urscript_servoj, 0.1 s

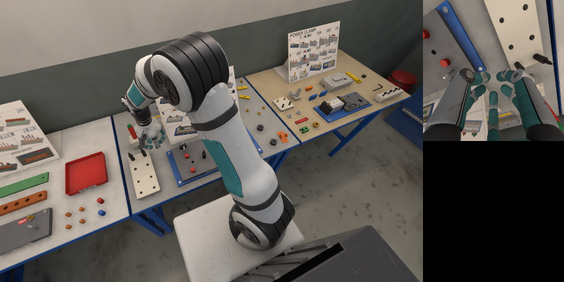R joints -23 31 105 0 45 12, 544 207 125, 0 -1 -100, 98 20 0, 30, tips 0 -23 147, 22 -8 147, 13 19 147, -13 18 146, -22 -7 146. Torso joints 740. Base. Head -23 55. Camera 8 160 825, 52 -23 -82, -40 -92 0
servoj([-0.4060, 0.5403, 1.8273, -0.0087, 0.7783, 0.2068])
rq_move(207)
set_thumb([0.000, -0.023, 0.147])
set_index([0.022, -0.008, 0.147])
set_middle([0.013, 0.019, 0.147])
set_ring([-0.013, 0.018, 0.146])
set_little([-0.022, -0.007, 0.146])
set_torso([0.740])
set_base([0.000, 0.000, 0.0000])
set_head([-0.4091, 0.9677])

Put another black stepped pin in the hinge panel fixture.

servoj([-0.4714, 0.6194, 1.7075, -0.0009, 0.8140, 0.2491])
rq_move(206)
set_thumb([0.000, -0.022, 0.147])
set_middle([0.014, 0.018, 0.147])
set_base([0.000, 0.000, 0.0006])
